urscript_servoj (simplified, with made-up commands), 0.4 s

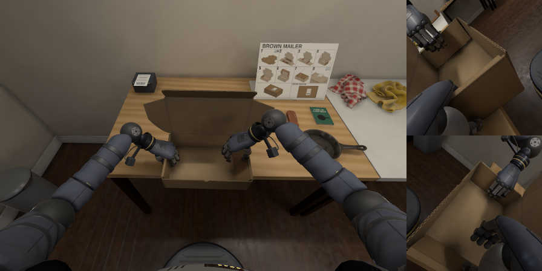R joints 33 33 -41 94 70 -81 -51, 476 -134 864, -2 -11 -99, 4 99 -11, 39, tips 15 25 123, 21 79 125, 4 79 125, -13 80 121, -28 80 109. L joints 28 28 -35 79 74 -77 -74, 488 150 797, 1 -2 -100, 6 100 -1, 3, tips 15 -39 123, 19 -57 124, 4 -57 123, -12 -57 120, -28 -57 109. Torso joints 760. Base. Head 0 52. Camera 118 4 1465, 62 0 -78, 0 -100 0
right: servoj([0.5809, 0.5679, -0.7166, 1.6350, 1.2155, -1.4073, -0.8910])
right: rq_move(152)
right: set_thumb([0.015, 0.025, 0.123])
right: set_index([0.021, 0.079, 0.125])
right: set_middle([0.004, 0.079, 0.125])
right: set_ring([-0.013, 0.080, 0.121])
right: set_little([-0.028, 0.080, 0.109])
left: servoj([0.4900, 0.4941, -0.6186, 1.3855, 1.2835, -1.3377, -1.2840])
left: rq_move(246)
left: set_thumb([0.015, -0.039, 0.123])
left: set_index([0.019, -0.057, 0.124])
left: set_middle([0.004, -0.057, 0.123])
left: set_ring([-0.012, -0.057, 0.120])
left: set_little([-0.028, -0.057, 0.109])
set_torso([0.760])
set_base([0.000, 0.000, 0.0000])
set_head([0.0009, 0.9062])

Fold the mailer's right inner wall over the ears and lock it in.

right: servoj([0.5595, 0.5731, -0.6886, 1.6235, 1.2520, -1.3800, -0.9288])
right: rq_move(70)
right: set_thumb([0.015, -0.002, 0.123])
right: set_index([0.021, 0.083, 0.125])
right: set_middle([0.004, 0.083, 0.125])
right: set_ring([-0.013, 0.084, 0.121])
right: set_little([-0.027, 0.086, 0.109])
left: servoj([0.4866, 0.4908, -0.6120, 1.3757, 1.2928, -1.3334, -1.2921])
left: rq_move(254)
left: set_thumb([0.020, -0.069, 0.107])
left: set_index([0.020, -0.040, 0.117])
left: set_middle([0.004, -0.051, 0.121])
left: set_ring([-0.012, -0.056, 0.120])
left: set_little([-0.027, -0.055, 0.108])
set_base([0.000, 0.000, -0.0009])
set_head([-0.0016, 0.9062])
